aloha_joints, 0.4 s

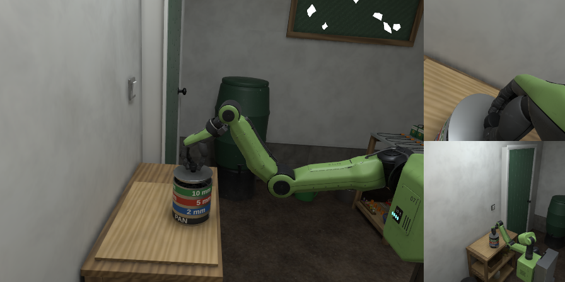R joints 68 9 77 -108 5, 685 -244 208, 0 0 -100, 98 -21 0, 20, tips 15 29 124, 21 64 126, 4 64 125, -12 58 121. Torso joints 548. Base. Camera 622 657 622, 1 -94 -34, -100 -3 7
[1.180, 0.153, 1.339, -1.883, 0.094, 0.21, 0.015, 0.029, 0.124, 0.021, 0.064, 0.126, 0.004, 0.064, 0.125, -0.012, 0.058, 0.121, 0.548, 0.000, 0.000, 0.000]

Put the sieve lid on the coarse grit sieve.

[1.170, 0.155, 1.346, -1.881, 0.094, 0.06, 0.017, 0.046, 0.119, 0.020, 0.053, 0.123, 0.005, 0.058, 0.123, -0.012, 0.059, 0.121, 0.548, 0.000, 0.000, 0.000]
